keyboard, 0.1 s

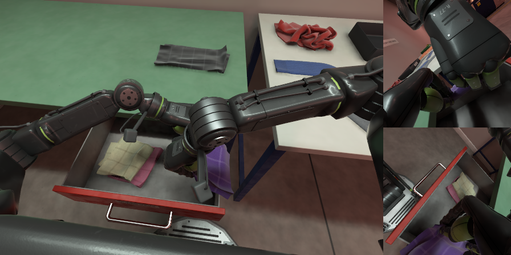R 0 457 174, 34 94 3, -94 34 11, 0, tips 15 34 125, 22 48 125, 5 51 126, -13 47 122, -28 49 109. L 17 462 275, 34 94 -4, -93 35 11, 0, tips 15 -37 126, 21 -52 126, 4 -51 126, -13 -47 122, -28 -49 109. Base. Head 7 56. Camera 1296, 0 83 56, 100 0 0

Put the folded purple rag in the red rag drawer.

R> a3 f4 x1 L> a4 f4 w1
